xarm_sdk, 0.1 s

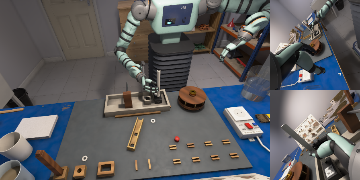R 511 -199 132, 50 87 -4, 86 -50 -9, 9, tips 11 27 104, 18 48 105, 4 50 106. L 425 201 211, 0 0 -100, -33 94 0, 56, tips 13 -5 105, 18 -74 105, 4 -73 105. Base. Camera 1108 -329 650, -75 1 -66, 8 99 -7
right.set_servo_cartesian([511.3, -199.1, 131.5, -112.9, -84.5, -7.2])
right.set_gripper_position(96)
right.move_thumb(11.2, 27.5, 104.3)
right.move_index(17.5, 48.2, 104.9)
right.move_middle(3.5, 50.2, 105.8)
left.set_servo_cartesian([424.8, 200.6, 210.6, -179.9, 0.0, -160.6])
left.set_gripper_position(595)
left.move_thumb(12.5, -4.7, 104.9)
left.move_index(18.1, -74.0, 104.9)
left.move_middle(3.6, -73.4, 105.5)
base.move(0.0, 0.0, 0.0)

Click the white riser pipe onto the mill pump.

right.set_servo_cartesian([512.4, -198.9, 126.5, -114.1, -83.7, -6.0])
right.set_gripper_position(0)
right.move_thumb(16.5, 59.3, 88.7)
right.move_index(16.0, 27.7, 95.0)
right.move_middle(3.6, 37.6, 99.7)
left.set_servo_cartesian([424.7, 200.6, 210.6, -179.9, -0.1, -160.6])
left.move_thumb(12.4, -4.2, 104.7)
left.move_index(18.2, -73.8, 104.8)
left.move_middle(3.6, -73.2, 105.4)
